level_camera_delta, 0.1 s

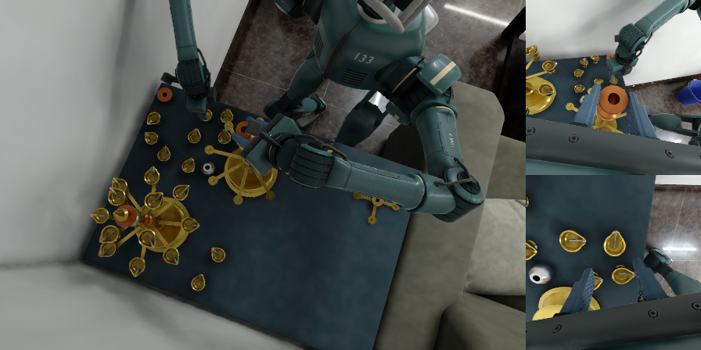R -176 1007 412, 0 100 0, 10 0 100, 54. L -40 709 239, -57 65 51, 68 1 74, 36. Base. Camera 1120, 0 98 20, 100 0 0

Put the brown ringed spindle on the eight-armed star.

R490529505500533500500 L500499500500500500464 B500500500
